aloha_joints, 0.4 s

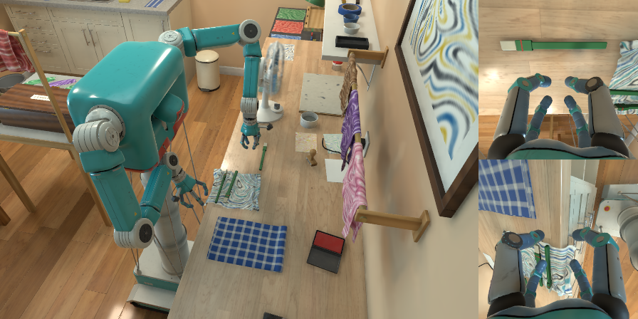R joints 17 25 -82 127 -9 -101 -49, 225 -94 968, 48 2 -88, -63 71 -33, 58, tips 0 -35 123, 36 0 123, 0 36 123, -36 0 123. L joints 85 51 -126 112 67 -37 -136, 366 261 980, 5 -3 -100, 73 -68 6, 32, tips 0 22 123, 23 0 123, 0 -23 123, -23 0 123. Torso joints 679. Base. Camera 582 -909 2011, -16 71 -69, 98 22 -1
[1.491, 0.896, -2.207, 1.954, 1.167, -0.646, -2.366, 0.25, 0.000, 0.022, 0.123, 0.023, 0.000, 0.123, 0.000, -0.023, 0.123, -0.023, 0.000, 0.123, 0.301, 0.439, -1.433, 2.219, -0.161, -1.769, -0.860, 0.46, 0.000, -0.035, 0.123, 0.036, 0.000, 0.123, 0.000, 0.036, 0.123, -0.036, 0.000, 0.123, 0.679, 0.000, 0.000, 0.000]

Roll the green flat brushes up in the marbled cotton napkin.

[1.468, 0.853, -2.201, 1.721, 1.481, -0.626, -2.735, 0.24, 0.000, 0.021, 0.123, 0.023, 0.000, 0.123, 0.000, -0.023, 0.123, -0.022, 0.000, 0.123, 0.266, 0.474, -1.527, 2.209, -0.319, -1.737, -0.807, 0.46, 0.000, -0.035, 0.123, 0.036, 0.000, 0.123, 0.000, 0.035, 0.123, -0.036, 0.000, 0.123, 0.680, 0.000, 0.000, 0.000]
